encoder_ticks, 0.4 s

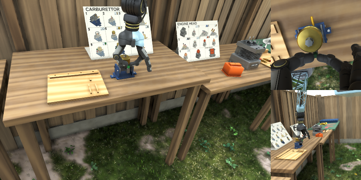R joints 27 77 -8 72 17 32 55, 717 -406 87, 1 0 -100, -14 -99 -1, 5, tips 0 -16 158, 30 105 171, 0 12 161, -30 97 175. Torso joints 904. Camera -36 -156 503, 76 -30 -58, -31 -95 9
2353,2927,1953,2867,2238,2408,2675,5,0,-16,158,30,105,171,0,12,161,-30,97,175,904

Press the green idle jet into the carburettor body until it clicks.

2353,2948,1952,2847,2238,2409,2677,0,0,10,139,30,97,175,0,-27,127,-30,95,176,903
